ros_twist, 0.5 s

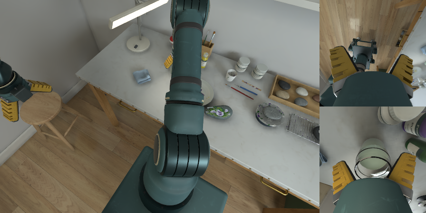R 314 -701 812, 0 0 -100, -64 -77 -1, 87. L 537 -90 1046, 0 0 -100, 0 -100 0, 87. Camera 45 -58 1492, 26 -44 -86, -86 -51 0

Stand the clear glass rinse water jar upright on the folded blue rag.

right_twist: {linear: {x: 0.000, y: -0.001, z: 0.000}, angular: {x: 0.00, y: 0.00, z: 0.00}}
right_gripper: {position: 0.058}
left_twist: {linear: {x: 0.000, y: 0.000, z: 0.000}, angular: {x: 0.00, y: 0.00, z: 0.00}}
left_gripper: {position: 0.087}
